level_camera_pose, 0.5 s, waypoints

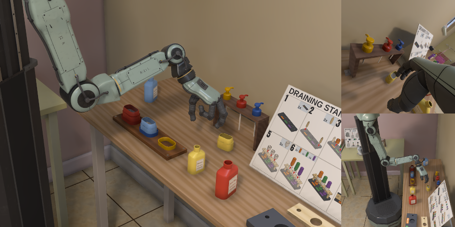R 138 878 1528, 0 100 1, 92 0 -39, 73, tips 19 10 149, 31 102 150, 9 102 150, -13 48 79. Base. Camera 983, 1 49 87, 100 -2 0
R534720632500600501592500461073t500500500i500500500m500500500r500500500 B500500500

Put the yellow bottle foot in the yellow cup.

R553722627500600500576500435074
